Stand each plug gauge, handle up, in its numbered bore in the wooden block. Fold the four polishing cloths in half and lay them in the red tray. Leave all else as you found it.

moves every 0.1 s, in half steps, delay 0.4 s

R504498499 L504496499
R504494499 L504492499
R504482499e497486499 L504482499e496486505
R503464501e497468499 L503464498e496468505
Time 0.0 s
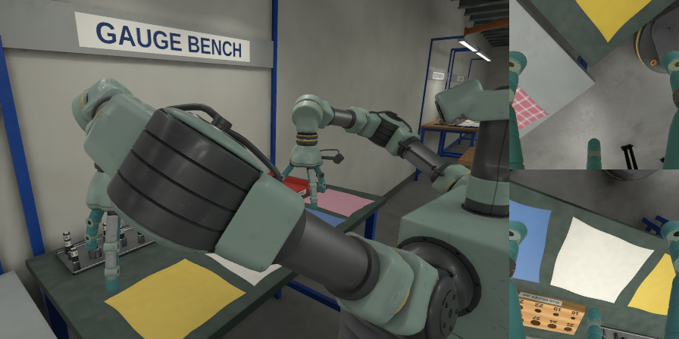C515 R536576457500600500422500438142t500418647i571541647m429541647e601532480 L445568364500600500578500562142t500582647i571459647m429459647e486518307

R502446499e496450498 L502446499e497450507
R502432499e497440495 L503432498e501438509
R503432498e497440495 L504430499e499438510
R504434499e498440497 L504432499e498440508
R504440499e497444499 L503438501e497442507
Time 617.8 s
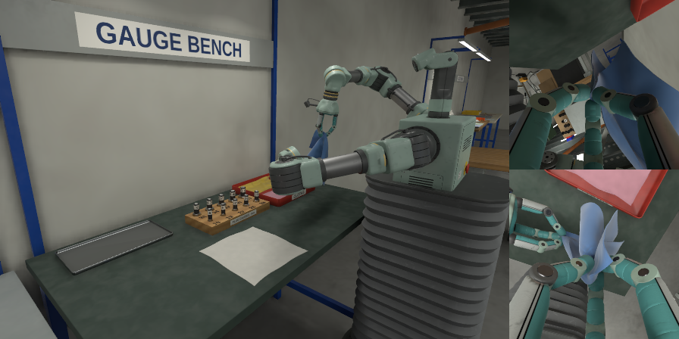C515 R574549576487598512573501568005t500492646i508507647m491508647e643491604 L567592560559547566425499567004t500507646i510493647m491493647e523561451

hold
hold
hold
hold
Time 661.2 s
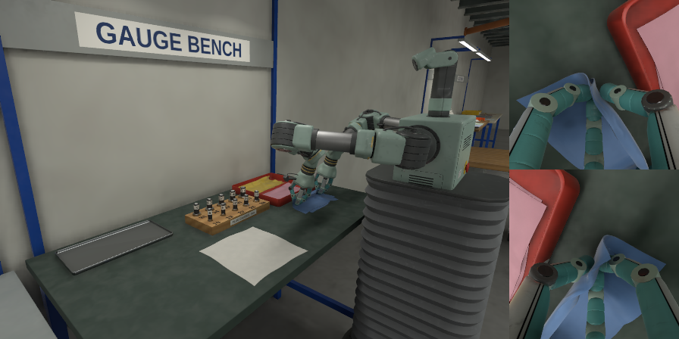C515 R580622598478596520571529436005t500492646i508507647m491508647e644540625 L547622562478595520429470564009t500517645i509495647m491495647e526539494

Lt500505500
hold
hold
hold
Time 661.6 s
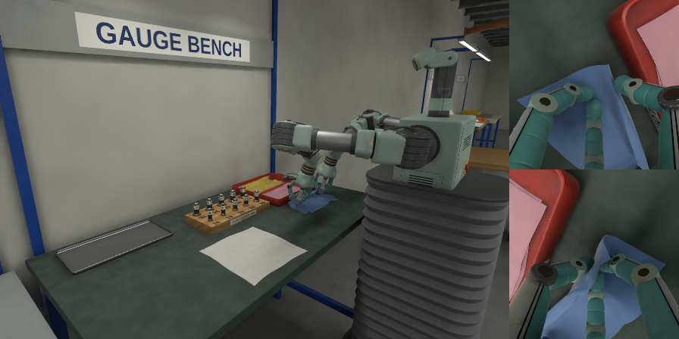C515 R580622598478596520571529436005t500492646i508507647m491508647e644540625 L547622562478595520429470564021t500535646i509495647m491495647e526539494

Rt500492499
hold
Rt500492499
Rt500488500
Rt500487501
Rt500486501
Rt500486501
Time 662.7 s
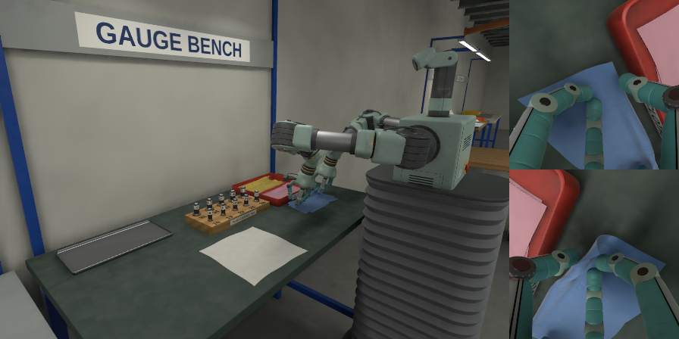C515 R580622598478596520571529436016t500472646i509505647m491505647e644540625 L547622562478595520429470564022t500538647i509495647m491495647e526539494

R501502497 L502502499
R501506497 L503506498499500498500
R499510496499500498500 L503510498
R501510494 L503512498
R502510492498500497500 L504510495499500498500
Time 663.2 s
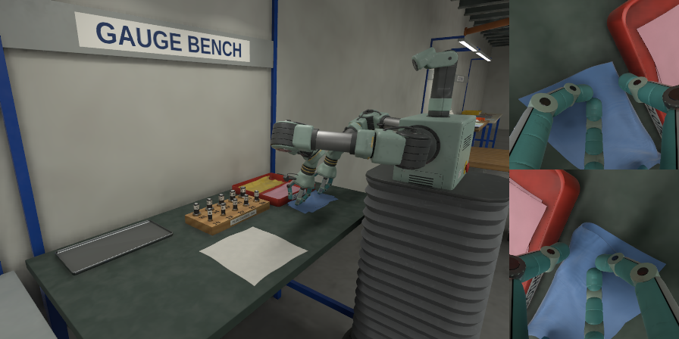C515 R580622598478596520571529436023t500462647i509505647m491505647e644540625 L547622562478595520429470564022t500538647i509495647m491495647e526539494

R505508489 L509510492498500497500
R511504488498500497500 L513504487
R515502486498500497500 L518502483496500498500
R518500483 L521500481496500498500
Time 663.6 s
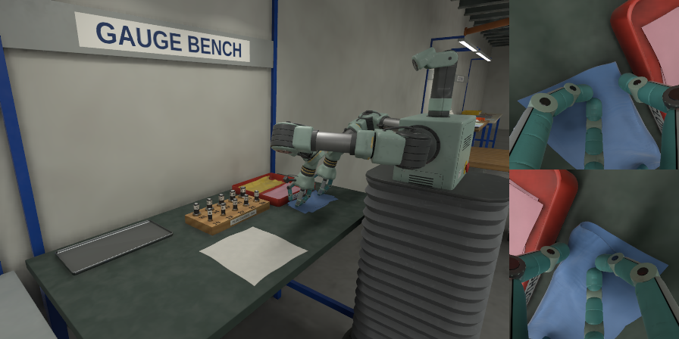C515 R579624597479596519571529436023t500462647i509505647m491505647e644541625 L547624561479596520429471564022t500538647i509495647m491495647e526540494

R520500482496500498500 L521500481495500496500
R520500482495500496500 L521500481
R521500481 L521500481497500495500
R520500482497500495500 L521500481
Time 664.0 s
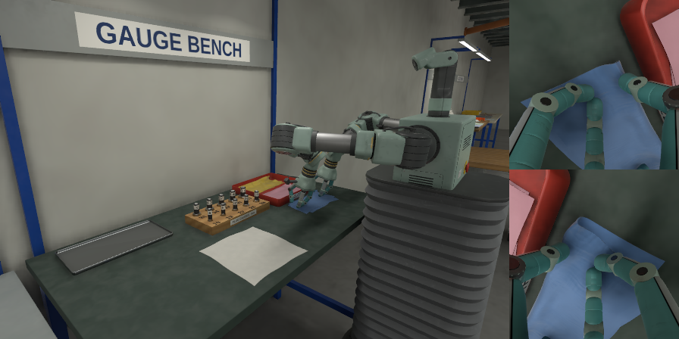C515 R581625596481596518572527435021t500462647i508504646m491504646e643541625 L549625560480596518429473565021t500538647i508496646m492496646e526541494

R520498482497500495500 L521500481497500495500
R519498485 L520498482
R516498485498500497500 L518498483496500498500
hold
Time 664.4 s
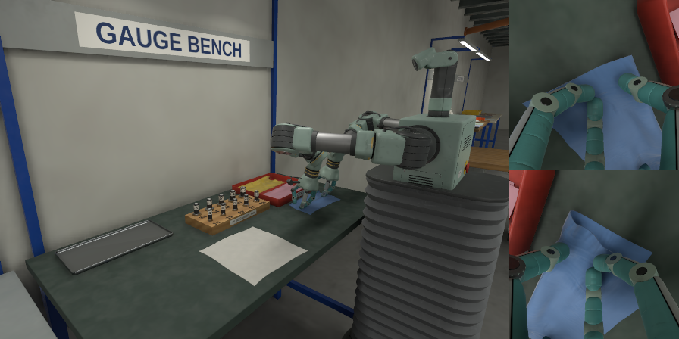C515 R583625593482597516572524435021t500462647i508503646m492504646e644542625 L552625557482597517428476565021t500538647i508497646m492497646e526541493

hold
R503500498
hold
hold
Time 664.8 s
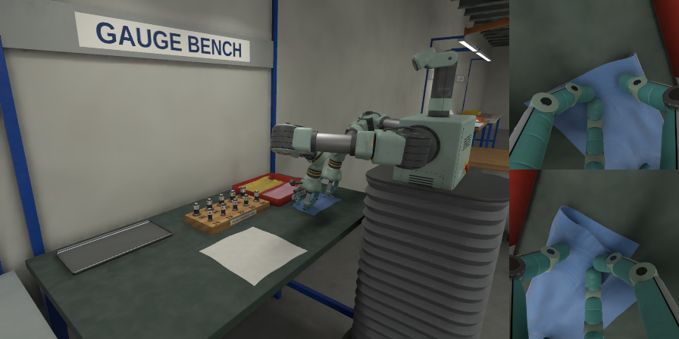C515 R586625591484598515573522435021t500462647i508503646m492504646e644542625 L555625554484598515428478565021t500538647i508497646m492497646e526541493

R507500493 L507500493499500498500
R514500488497500499500 L514500488e501498502
R521500481496500498500 L521500481498500497500
R528500477 L527500475
R531500475498500497500e500500500 L530498473498500497500
R533500474498500497500e500496500 L530498473498500497500
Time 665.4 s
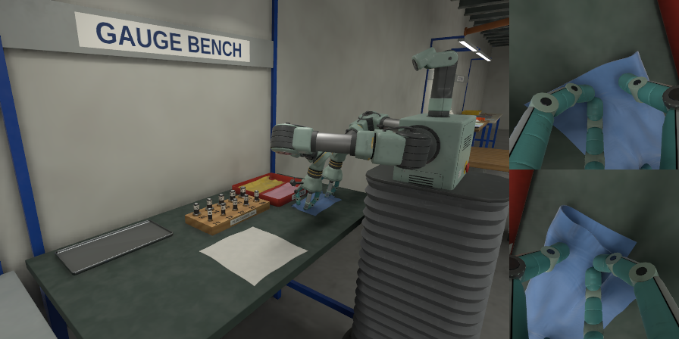C515 R587625590484598515573521435021t500462647i508503646m492504646e644542625 L555625554484598514428479566020t500538647i508497646m492497646e526541493

R532500472497500495500 L530498473497500495500
R532500472 L530500473
R532498472497500495500 L532500472495500496500
R532498472 L532500472
